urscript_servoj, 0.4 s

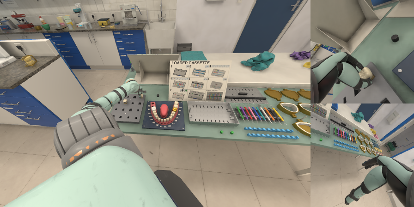R joints 35 -12 18 131 59 -164 57, 439 -224 1041, 0 0 -100, 100 0 0, 81, tips 13 -10 103, 18 89 104, 3 90 105. L joints -4 56 10 76 52 -60 52, 368 667 825, 0 0 -100, -70 -71 0, 16, tips 13 -19 105, 13 -58 105, 6 -36 62. Torso joints 301. Base. Head 52 45. Camera 78 66 1430, 39 55 -74, 78 -62 -5
servoj([0.6172, -0.2123, 0.3139, 2.2784, 1.0338, -2.8638, 0.9906]) # right
rq_move(0) # right
set_thumb([0.013, -0.010, 0.103]) # right
set_index([0.018, 0.089, 0.104]) # right
set_middle([0.003, 0.090, 0.105]) # right
servoj([-0.0689, 0.9723, 0.1804, 1.3306, 0.9060, -1.0452, 0.9009]) # left
rq_move(205) # left
set_thumb([0.013, -0.019, 0.105]) # left
set_index([0.013, -0.058, 0.105]) # left
set_middle([0.006, -0.036, 0.062]) # left
set_torso([0.301])
set_base([0.000, 0.000, 0.0000])
set_head([0.8992, 0.7838])

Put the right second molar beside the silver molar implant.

servoj([-0.0773, 0.9827, 0.1903, 1.3558, 0.9188, -1.0702, 0.9169]) # left
rq_move(255) # left
set_thumb([0.014, -0.034, 0.100]) # left
set_index([0.014, -0.044, 0.101]) # left
set_middle([0.006, -0.036, 0.057]) # left
set_base([0.000, 0.000, 0.0003])
set_head([0.8981, 0.7841])
